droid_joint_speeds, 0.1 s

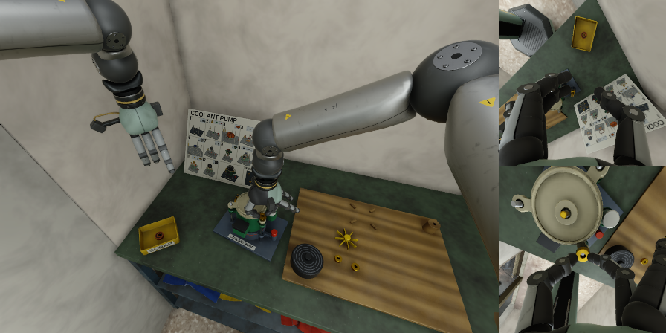R joints 107 10 -126 97 -55 13 -109, 514 -48 1032, 0 1 -100, 25 -97 -1, 14, tips 0 -17 144, 23 102 129, 0 15 145, -23 103 129. L joints 126 31 -126 88 -76 30 -10, 587 250 1225, 0 0 -100, 87 49 0, 35, tips 0 27 145, 23 -26 146, 0 -26 146, -23 -103 129. Torso joints 891. Base. Head -1 45. Camera 136 0 1620, 70 -1 -71, -2 -100 0

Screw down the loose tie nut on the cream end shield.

[-0.21, 0.14, 0.34, -0.02, -0.35, -0.19, 1.85, 0.87, 0.000, 0.000, 0.000, 0.000, 0.000, 0.000, 0.000, 0.011, 0.007, 0.000, 0.000, 0.000, 0.01, 0.01, 0.00, 0.01, 0.00, 0.00, 0.01, 0.72, 0.000, 0.000, 0.000, 0.000, 0.000, 0.000, 0.000, 0.000, 0.000, 0.000, 0.000, 0.000, 0.000, 0.000, 0.000, 0.00, 0.00, 0.00]
